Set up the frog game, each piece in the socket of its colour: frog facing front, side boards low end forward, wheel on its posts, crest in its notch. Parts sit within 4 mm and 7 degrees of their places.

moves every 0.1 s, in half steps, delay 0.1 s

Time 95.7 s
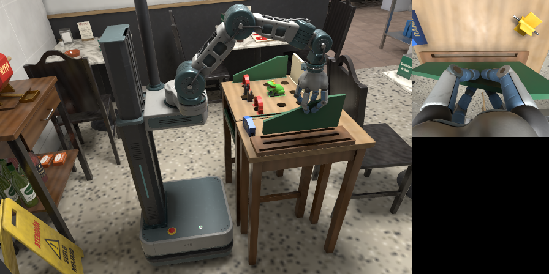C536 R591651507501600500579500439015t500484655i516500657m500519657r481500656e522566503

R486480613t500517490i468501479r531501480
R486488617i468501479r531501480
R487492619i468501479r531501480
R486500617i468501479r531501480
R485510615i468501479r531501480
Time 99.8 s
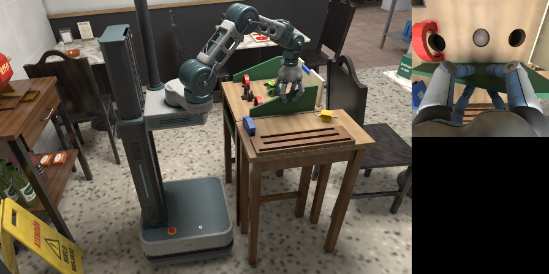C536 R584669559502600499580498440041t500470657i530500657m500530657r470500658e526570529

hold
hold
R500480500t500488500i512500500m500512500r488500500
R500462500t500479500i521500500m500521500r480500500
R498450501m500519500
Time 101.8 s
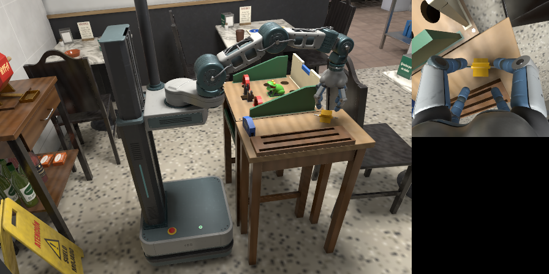C536 R624668538499600500540501409082t500450657i550500657m500550658r450500658e554588526

R502510503
hold
hold
R497516499t500505500i495500500m500495500r506500500
R497534499502500499500
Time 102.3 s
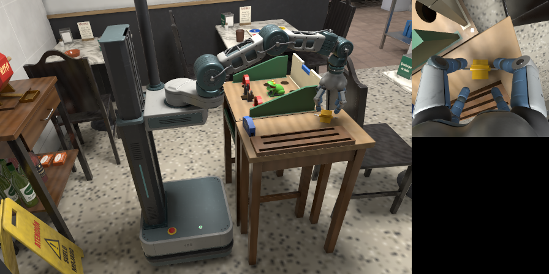C536 R624670538499600500540500408082t500450657i550500657m500550658r450500658e555590526

R499550498t500505500i495500500m500495500
R500554500t500505500i495500500m500495500r506500499
R500548500t500505500i495500500m500495500r506500499
R500534500t500505500i495500500m500495500r506500500
R500516500t500505500i495500500m500495500r505500500
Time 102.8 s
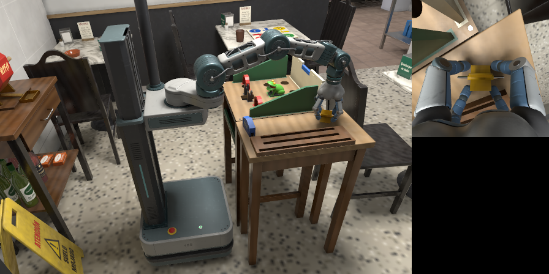C536 R624683538499600501540501409066t500458657i543500657m500543658r459500657e556594526

Rt500505500i495500500m500495500r505500500
Rt500505500i495500500m500495500r505500500
R500500500t500504500i495500500m500495500r505500500
Rt500504500i495500500m500495500r505500500
Rt500504500i495500500m500495500r505500500
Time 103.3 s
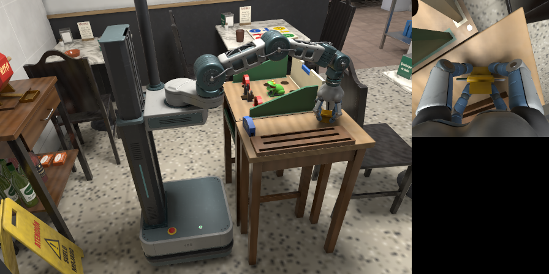C536 R624684538499600501540501408051t500466657i536500657m500536658r466500657e557595526

Rt500504500i495500500m500495500r505500500
Rt500504500i495500500m500495500r505500500
Rt500504500i495500500m500495500r505500500
Rt500504500i495500500m500495500r501500500
Rt500504500i499500500m500495500r499500500
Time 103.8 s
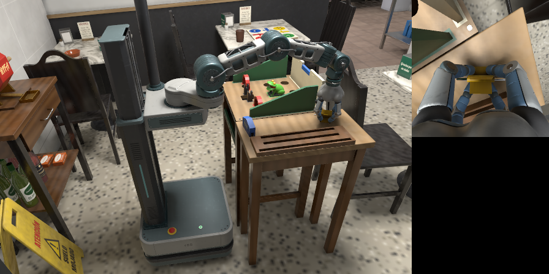C536 R624684538500600501540501409038t500472657i529500658m500529658r472500658e557595526

Rt500502499i495500498m500495498r505500498
Rt500507496i487500494m500487494r515500494
Rt500513494i479500490m500479490r523500490
Rt500513494i478500490m500478489r522500489
R500486500m500479490
R500464500
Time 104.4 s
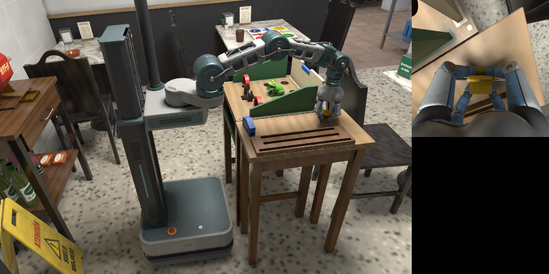C536 R624684538499600501540501408032t500474656i527500657m500526657r475500657e557595526

R498434501499498498500e486476497
R495406503499496498500
R483390514500488500500
R467388529500474500500
R444402546498460501500
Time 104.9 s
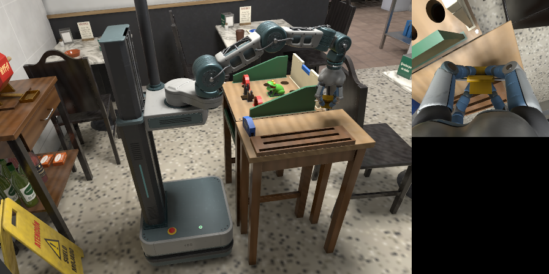C536 R622663540501600500546500411032t500474656i527500657m500526657r475500656e552587526

R427422560498448501500
R415444571501438502500
R408464578501432502500
R404478580499430503500e437466518
R403490581499428503500e439476516
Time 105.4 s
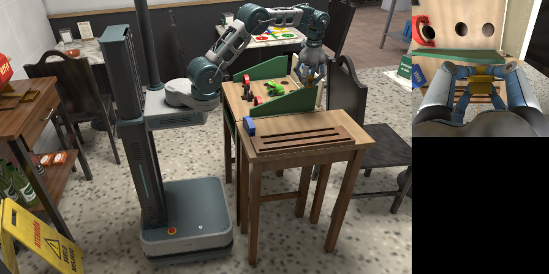C536 R601647557501600500584500446032t500474656i527500657m500526657r475500656e536571529

R404498580501428502500
R404502580500430500500
R404504580500430500500
R403506581501430502500
R404508580501430502500
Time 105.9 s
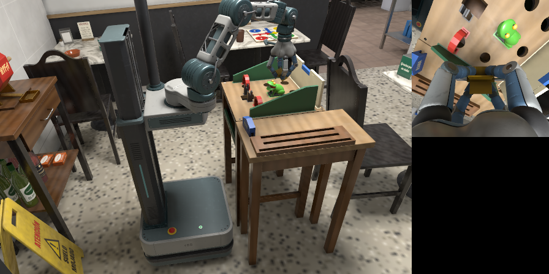C536 R575647577501600500600499508032t500474656i527500657m500526657r475500656e521564534

R404514580498430501500
R406526579498430501500
R408540575501432502500
R419558566501442502500e482516538
R434574553500452500500
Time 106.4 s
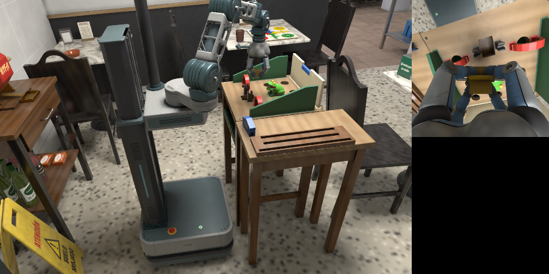C536 R550654597500600500576500565032t500474656i527500657m500526657r475500656e512562542

R457578536500468500500
R476570518501484502500
R492550506501494502500
R498530501
R500514500
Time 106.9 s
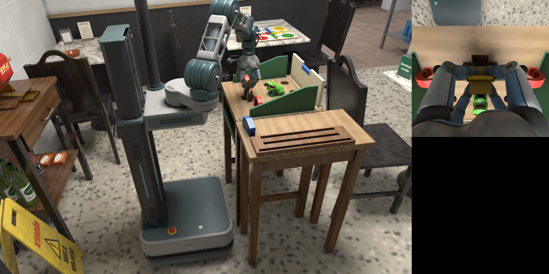C536 R542671604500600500561500580032t500474656i527500657m500526657r475500656e512568551

hold
hold
hold
R503508498
R504518495
R502522496
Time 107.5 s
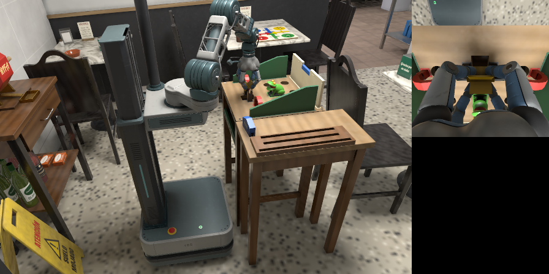C536 R542673604500600500561500579032t500474656i527500657m500526657r475500656e512569551

R500522500
R500520500
R500518500
R500510500
hold
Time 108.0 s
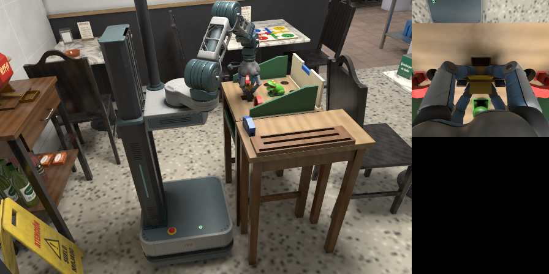C536 R543679604500600500561500579032t500474656i527500657m500526657r475500656e514571553

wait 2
Rt500506498i488500496m500489496r511500496
R500498500t500501500i499500500m500499500r500500501
Rt500498500i502500500m500502500r498500500
Rt500496500i505500500m500504500r496500500
Rt500489500i511500500m500511500r488500499
Rt500479501i520500500m500521500r479500500
Rt500484501i515500500m500517500r483500500
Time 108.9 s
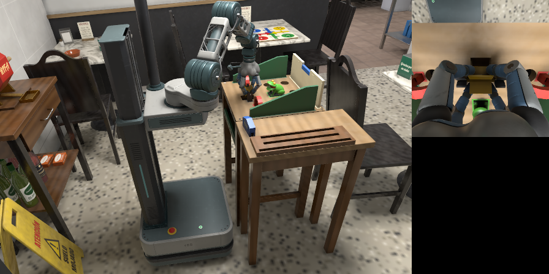C536 R543679604500600500561500579043t500469656i532500657m500531657r470500657e514571553

Ri509500500m500510500r490500500
Rr497500500
R500492500
R500474500
R501456497
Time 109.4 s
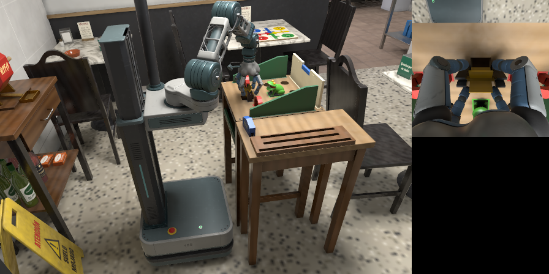C536 R543678604500600500561500579074t500453657i546500657m500547657r454500657e513571553

R498446494e486482478
R497446478499500498500
R492450445499498496500
R489458414501498494500
R486468392502496492500
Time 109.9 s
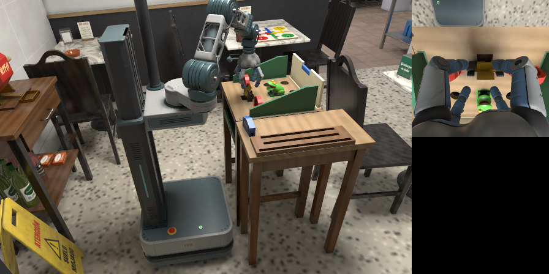C536 R542666598502600500560499580074t500453657i546500657m500547657r454500657e508564545

R484476381502496492500
R484480378500496493500
R486484377500496493500
R485488376500496493500
R483490377499496491500
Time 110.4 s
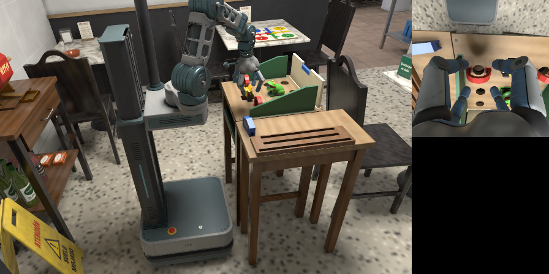C536 R539659568509600502557493582074t500453657i546500657m500547657r454500657e493554522

R483492377501496490500
R485498380502496492500
R485504383500496493500
R489512400498498494500
R490520427498498494500
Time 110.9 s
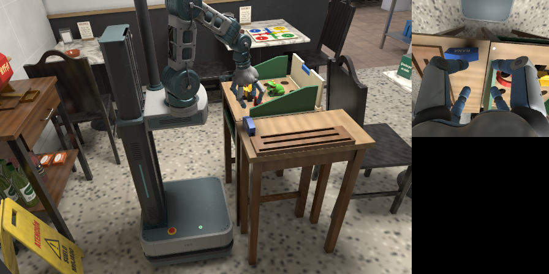C536 R535658536517598504553487584074t500453657i546500657m500547657r454500657e476549505

R496524457
R498520482
R501514494
hold
hold
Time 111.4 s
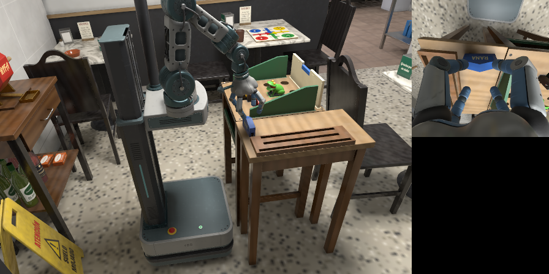C536 R534663525519598504552486585074t500453657i546500657m500547657r454500657e473549503

hold
R500512500t500505500i496500500m500495500r504500500
R499526498e512508514
R499538498i496500500r504500500e519514518
R499544498t500505500i496500500m500495500r504500500e528516517
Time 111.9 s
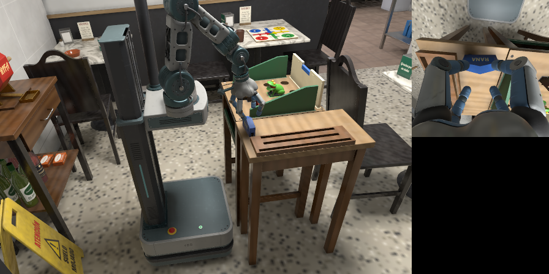C536 R534666524519598504552487584068t500457657i544500657m500544657r456500657e475550504

R503548501i496500500m500496500r504500500
R500546500t500504500i496500500m500496500r504500500
R497536499t500504500i496500500m500496500r504500500
R500524500t500504500i496500500m500496500r504500500
R500512500t500504500i496500500m500496500r504500500
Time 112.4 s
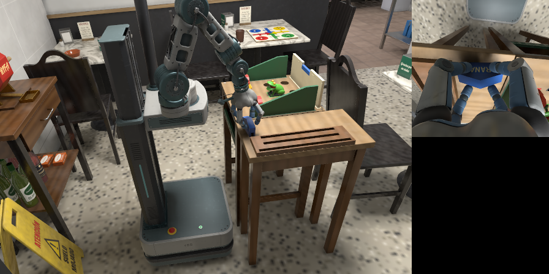C536 R534677524519598504552487584056t500463657i539500657m500538657r461500657e484554508

R500504500t500504500i496500500m500496500r504500500
Rt500504500i496500500m500496500r504500500
Rt500504500i496500500m500496500r504500500
Rt500504500i496500500m500496500r504500500
Rt500504500i496500500m500496500r504500500
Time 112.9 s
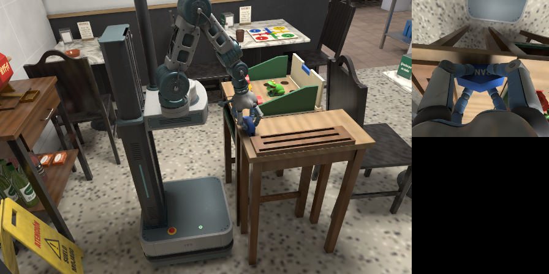C536 R534679524519598504552486584044t500469657i533500657m500532657r467500657e485554509

Rt500499500i496500500m500501500r499500500
Rt500504498i495500498m500494498r506500498
Rt500513494i482500492m500480491r519500492
R501488502t500521490i471500485m500469484r531500485
R504468502t500521490i469500483m500468482r532500483
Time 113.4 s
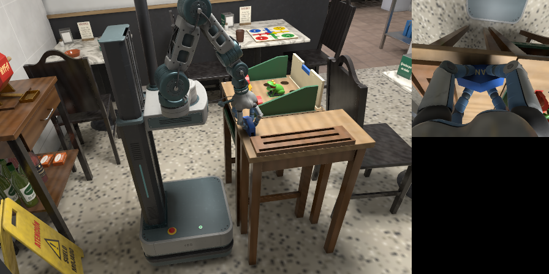C536 R534679524519598504552486584038t500472656i529500657m500529657r470500657e485554509

R515446516m500469483r530500484
R535430535500502500500m500470484
R555430557
R569440572500502500500
R577454581500502500500
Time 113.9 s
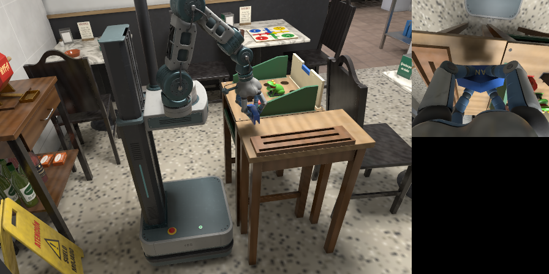C536 R541665531520598504553486584035t500473656i528500656m500527656r472500656e481551508

R582464585500502500500
R583468586500502500500
R583470586
R583470586502502499500e565526548
R582470585502504499500
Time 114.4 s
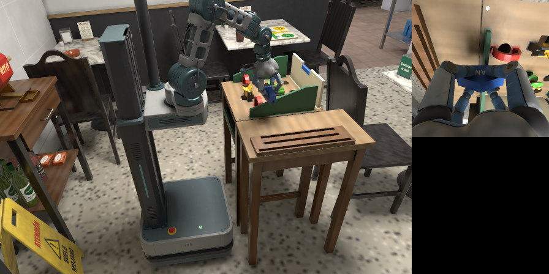C536 R561655553519598503554487583035t500473656i528500656m500527656r472500656e497554517

R582470585
R585472588501502497500
R585472588
R582470585501502497500
R582470585
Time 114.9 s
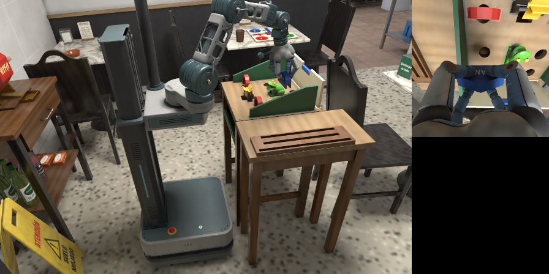C536 R583647576519598503556487582035t500473656i528500656m500527656r472500656e516562533

R583470586499504498500
R583472586
R583474586501502497500
R582480585501502497500
R581488583
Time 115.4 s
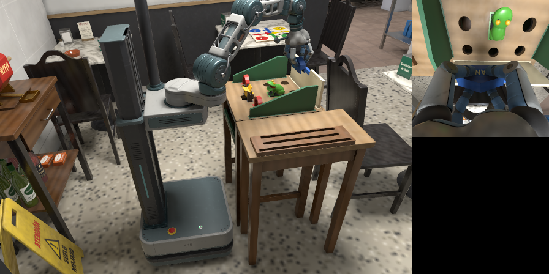C536 R605640599519598502558487580035t500473656i528500656m500527656r472500656e535571554

R566506571501502497500
R543524546
R522528519
R511520505
R502512503
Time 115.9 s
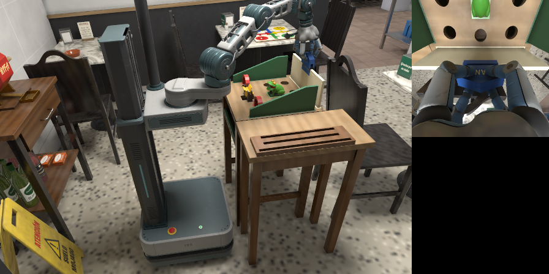C536 R618642614519598502559486579035t500473656i528500656m500527656r472500656e547581573

hold
hold
hold
R501508497499502510500
R502518496499502517500
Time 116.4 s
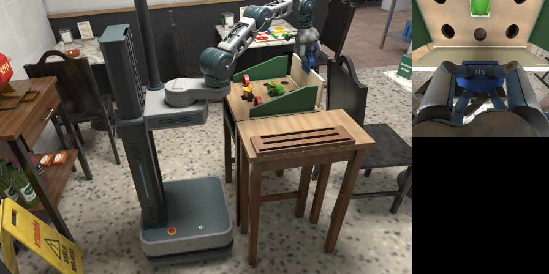C536 R619644614520598502559486579035t500473656i528500656m500527656r472500656e547582573

R503528498499502513500e524534511
R502530499e511528502
R499526498i470499483r530499484
R500522500500500500500i470499483r530499484
R500514500i470499483r530499484
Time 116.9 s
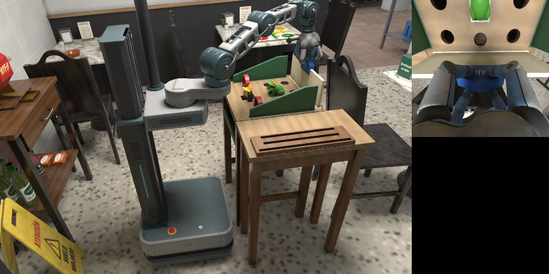C536 R619650614512599501561491579035t500473656i528500656m500527656r472500656e551588575

Ri470499483r530499484
Ri470499483r530499484
Ri470499483r530499484
R500500500i470499483r530499484
Rt500510496i484499493m500484493r516499493
R500498500t500499500i499500500m500501500r501500500
Rt500498500i502500500m500502500r498500500
Rt500496500i504500500m500504500r496500500
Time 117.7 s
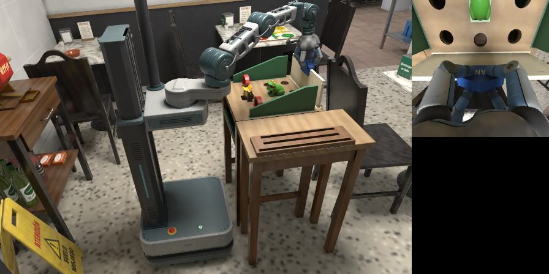C536 R619652614512599501561492579038t500471656i529500657m500529656r471500656e551589574

Rt500489500i511500500m500510500r489500500
Rt500476501i526500500m500526500r474500500
R500486500t500466500i535500500m500535500r465500500
R500464500t500463500i538500500m500539500r462500500
R494442499t500463500i538500500m500538500r462500500
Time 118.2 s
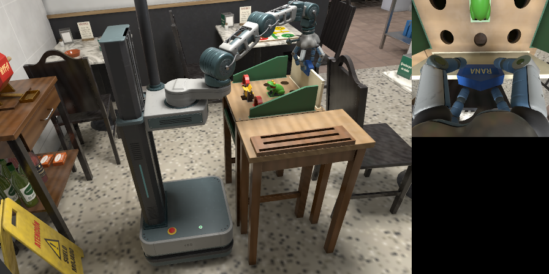C536 R619650614512599501561492579096t500442657i557500657m500557657r442500657e551588574

R487426494t500471500i526500501m500526501r474500501
R466430484i516500501m500515501r484500501
R434454472i509500500m500510500r491500500e450432447
R409476460i505500499r495500499e434432419
R395486454i503500499
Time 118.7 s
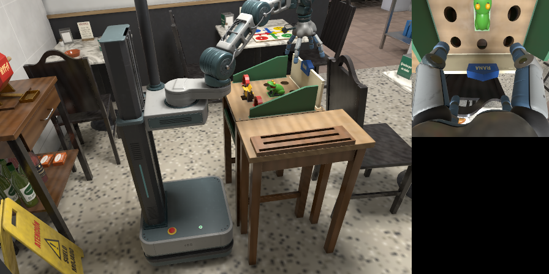C536 R609635610513599501561491579160t500407657i591500658m500592658r408500658e544576571

R392492456
R395494457
R407494461
R429496473
R456498484
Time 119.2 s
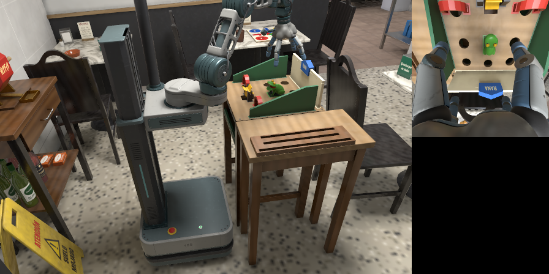C536 R584633598513599501561491579160t500406657i593500658m500594658r407500657e525561550

R480500492
hold
hold
hold
hold
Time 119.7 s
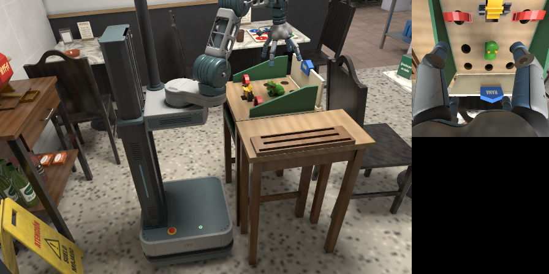C536 R580633597512599501561491579160t500406657i593500658m500594658r407500657e521559546

hold
hold
hold
hold
hold
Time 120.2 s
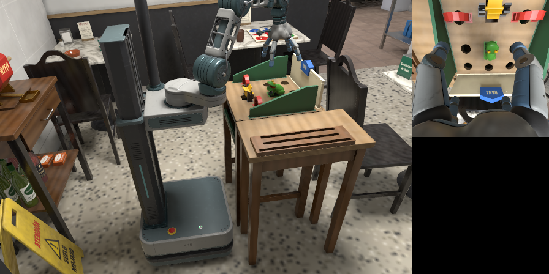C536 R580633597512599501561492579160t500406657i593500658m500594658r407500657e521559546

hold
hold
hold
hold
hold
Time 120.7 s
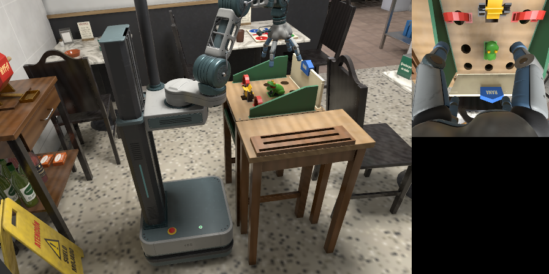C536 R580633597512599501561492579160t500406657i593500658m500594658r407500657e521559546

done
